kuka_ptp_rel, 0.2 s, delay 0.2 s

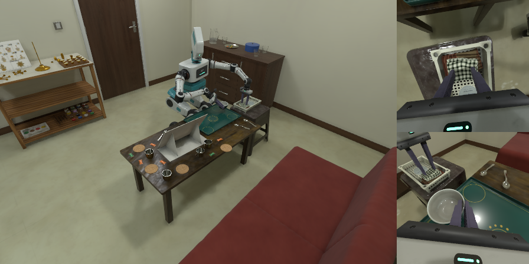R joints 68 54 -87 130 31 -55 70, 485 -89 82, 63 41 -66, 42 -90 -15, 8. L joints 88 24 -97 60 92 -83 -65, 594 195 43, 0 0 -100, -98 18 0, 50. Torso joints 26. Base. Camera 1454 -1897 1245, -46 66 -59, 81 59 2

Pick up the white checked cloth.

R: GRIP(0.2)
L: PTP_REL {A1 -0.49, A2 -0.17, A3 0.00, A4 -0.40, A5 -0.19, A6 0.34, A7 -0.46}
